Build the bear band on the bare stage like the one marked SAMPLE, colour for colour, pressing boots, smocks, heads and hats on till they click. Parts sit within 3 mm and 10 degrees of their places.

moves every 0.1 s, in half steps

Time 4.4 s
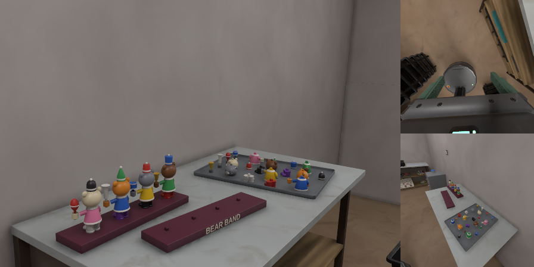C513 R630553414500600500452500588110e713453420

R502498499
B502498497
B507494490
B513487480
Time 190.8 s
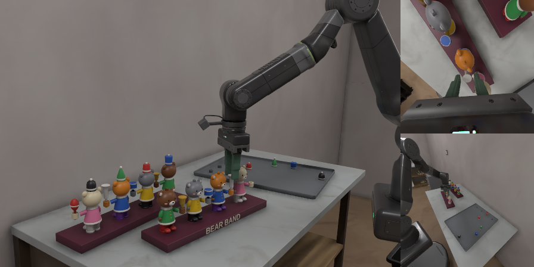C513 R523588509500600500464500593032e594470501

R504450536
R505456566
R507474588
R507494599
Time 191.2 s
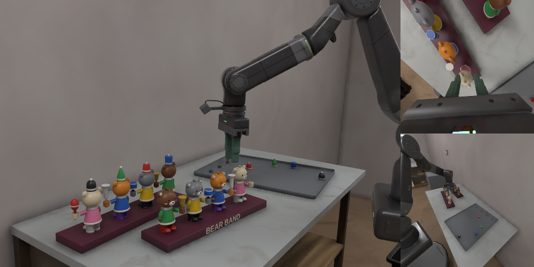C513 R524580524500600500464500593032e598467508

R506506601
R506510601
R506512601
R508512600
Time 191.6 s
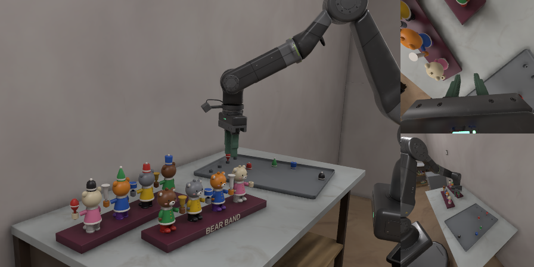C513 R525583547500600499464501593032e595469518

R507512599
R507512599
R505512599
R505512599
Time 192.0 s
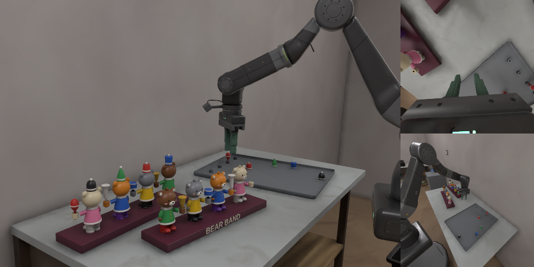C513 R526586569500600499464501593032e592473530

R505512599
R507512599
R507512599
R505510599
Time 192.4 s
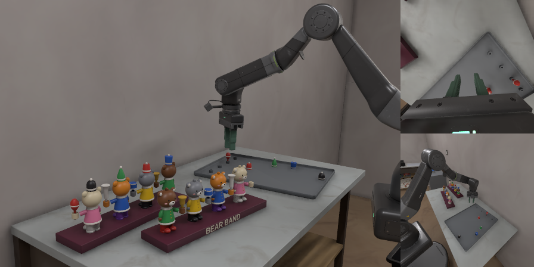C513 R527589592500600499464501593032e589480542

R505512599
R505512598
R506512597
R507512599
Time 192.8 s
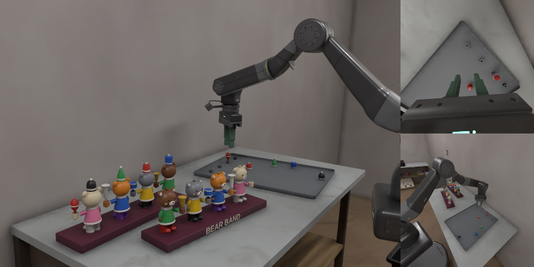C513 R528592614500600499464501593032e587489555

R505514599
R506518595
R505526584
R504532569
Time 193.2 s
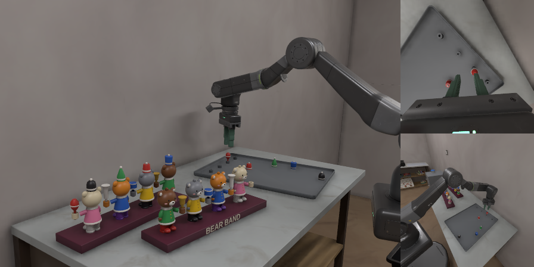C513 R529597634500600499464501593032e585502567

R503532543
R502528519
R500514504
hold
